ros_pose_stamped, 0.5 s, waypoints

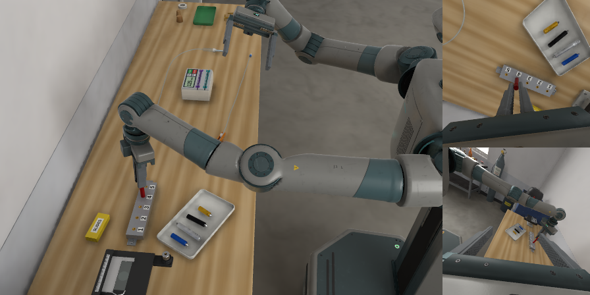R 594 -153 319, -1 92 -39, 93 15 33, 128. L 846 189 90, 8 0 -100, -59 81 -5, 13. Camera 476 1002 1007, 12 -73 -67, -98 -18 1
right_pose: {position: {x: 0.5941, y: -0.1534, z: 0.3189}, orientation: {x: -0.469, y: -0.688, z: -0.455, w: 0.317}}
right_gripper: {position: 0.1280}
left_pose: {position: {x: 0.8457, y: 0.1893, z: 0.0900}, orientation: {x: -0.310, y: 0.950, z: -0.013, w: 0.036}}
left_gripper: {position: 0.0133}

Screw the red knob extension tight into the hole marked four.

right_pose: {position: {x: 0.5941, y: -0.1538, z: 0.3189}, orientation: {x: -0.468, y: -0.688, z: -0.455, w: 0.317}}
left_pose: {position: {x: 0.8440, y: 0.1896, z: 0.0900}, orientation: {x: 0.308, y: 0.951, z: 0.006, w: 0.037}}
left_gripper: {position: 0.0093}
